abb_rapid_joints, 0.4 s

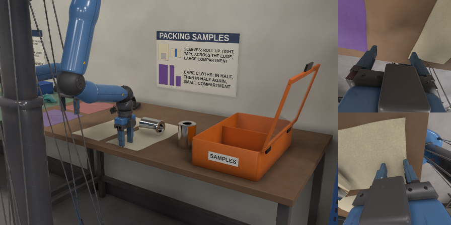R joints -3 -28 106 0 -79 93, 246 -208 14, 0 0 -100, -100 0 0, 48. L joints -5 -25 119 0 -94 5, 280 199 93, 0 0 -100, 0 -100 0, 94. Torso joints 831. Base. Camera -868 -1178 560, 80 53 -27, 55 -83 0
T_ROB_R: MoveAbsJ [-2.9,-28.0,106.4,-0.1,-78.6,92.9], vmax, fine, tool0;
T_ROB_R: g_MoveTo 47.6;
T_ROB_L: MoveAbsJ [-4.7,-24.9,119.0,0.0,-94.1,4.7], vmax, fine, tool0;
T_ROB_L: g_MoveTo 94.0;
Set_torso [830.6];
Set_base [0.0,0.0,0.0];

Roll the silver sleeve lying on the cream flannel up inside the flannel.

T_ROB_R: g_MoveTo 44.6;
Set_base [-0.1,0.1,0.0];
